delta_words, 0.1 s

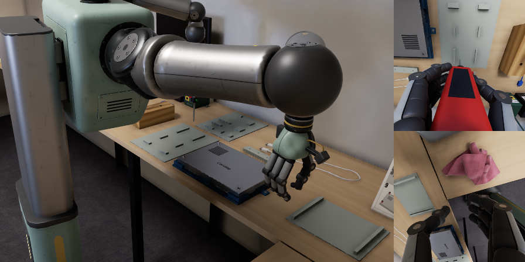R 223 500 787, 0 100 -1, -87 0 -50, 36, tips 0 -28 145, 23 26 146, 0 26 147, -23 26 147. L 4 545 1546, 1 100 0, -64 1 77, 35, tips 0 28 144, 23 -23 146, 0 -25 146, -23 -22 146. Base. Camera 1532, 1 42 91, 100 -2 0

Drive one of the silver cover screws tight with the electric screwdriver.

R right 0 tipaway 0 close 1t500500500i500500500m500500500r500500500 L right 30 down 2 near 38 tipnear 1 close 14t500461480i500522492m500523492r500520492
